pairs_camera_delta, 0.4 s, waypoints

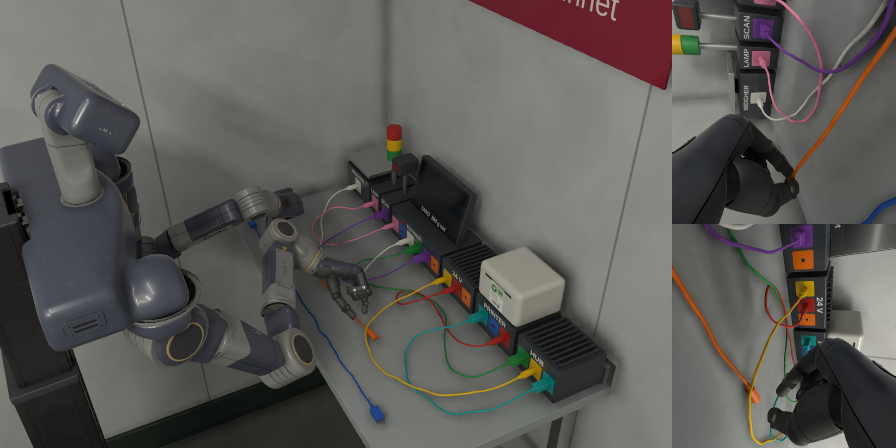R 48 191 1531, 37 92 -12, 89 -31 35, 5, tips 15 33 125, 16 61 125, 6 44 74, -10 41 66, -22 39 60. L -139 -17 1842, -26 23 94, -91 27 -32, 0, tips 15 -37 124, 16 -55 126, 7 -44 68, -10 -41 61, -21 -40 55. Base. Camera 1091, -5 -82 -57

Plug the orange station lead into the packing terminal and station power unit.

R: position x=+11 y=+24 z=+32 rotation rx=+0.2 ry=-2.7 rz=-1.8 grip=+1 thumb thumb_x=+0 thumb_y=+0 thumb_z=+0 index index_x=-1 index_y=+1 index_z=+0 middle middle_x=+0 middle_y=+0 middle_z=+0 ring ring_x=+0 ring_y=+0 ring_z=+0 little little_x=+0 little_y=+0 little_z=+0 | L: thumb thumb_x=+1 thumb_y=-6 thumb_z=-2 index index_x=+1 index_y=+6 index_z=-2 middle middle_x=+0 middle_y=+0 middle_z=+0 ring ring_x=+0 ring_y=+0 ring_z=+0 little little_x=+0 little_y=+1 little_z=+0 | base forward=+0 left=+0 turn_left=+0.0
